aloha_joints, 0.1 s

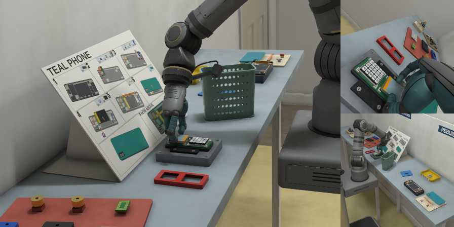R joints -52 16 -33 117 60 52 -109, 374 238 34, 0 1 -100, 0 100 1, 15, tips 14 20 91, 15 57 93, 5 38 52. Torso joints 513. Base. Camera 14 1137 440, 36 -87 -34, -93 -36 -7
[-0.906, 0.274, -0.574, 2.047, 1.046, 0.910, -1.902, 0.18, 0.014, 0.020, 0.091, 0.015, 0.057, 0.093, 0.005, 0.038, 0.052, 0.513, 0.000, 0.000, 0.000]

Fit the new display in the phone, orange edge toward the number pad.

[-0.903, 0.282, -0.572, 2.047, 1.051, 0.910, -1.907, 0.00, 0.014, 0.025, 0.089, 0.016, 0.049, 0.089, 0.005, 0.038, 0.052, 0.513, 0.000, 0.000, 0.000]
